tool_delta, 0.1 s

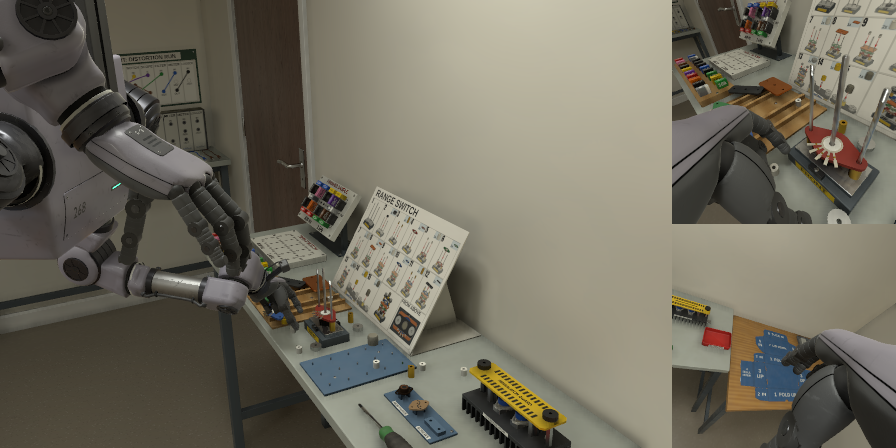R -163 237 598, 0 100 0, 99 0 -11, 96, tips 15 -12 123, 26 105 124, 5 106 125, -16 106 122, -40 102 103. L -123 692 1326, 46 89 -3, 4 -5 -100, 42, tips 15 -7 124, 24 -86 126, 5 -43 74, -11 -40 66, -27 -38 59. Base. Camera 752, -1 33 94, 100 4 0

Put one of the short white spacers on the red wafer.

R500500500 L487522504492496516486t500489500i499511500m500500499r500500500l500500500 B500500500
